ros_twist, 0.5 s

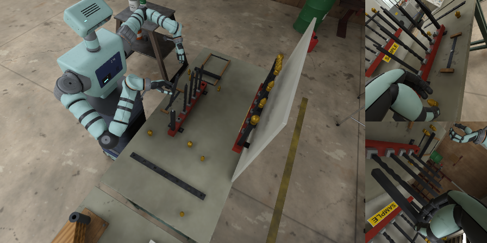R 467 38 282, 99 -1 -17, 0 100 -9, 7, tips 14 30 104, 20 50 105, 5 49 105. L 300 420 141, 1 0 -100, -82 58 0, 24, tips 13 -21 104, 20 -57 105, 5 -58 105. Base. Camera 805 -524 1015, -24 49 -84, 88 48 4

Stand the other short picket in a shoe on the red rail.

right_twist: {linear: {x: 0.059, y: 0.012, z: -0.157}, angular: {x: -0.01, y: -0.29, z: 0.02}}
right_gripper: {position: 0.000}
right_thumb: {thumb_x: 0.000, thumb_y: 0.000, thumb_z: 0.000}
right_index: {index_x: 0.000, index_y: 0.000, index_z: 0.000}
right_middle: {middle_x: 0.000, middle_y: 0.000, middle_z: 0.000}
left_twist: {linear: {x: 0.001, y: -0.002, z: 0.000}, angular: {x: 0.00, y: 0.00, z: 0.00}}
left_gripper: {position: 0.023}
left_thumb: {thumb_x: 0.000, thumb_y: 0.000, thumb_z: 0.000}
left_index: {index_x: 0.000, index_y: 0.000, index_z: 0.000}
left_middle: {middle_x: 0.000, middle_y: 0.000, middle_z: 0.000}
cmd_vel: {linear: {x: 0.000, y: 0.000}, angular: {z: 0.000}}
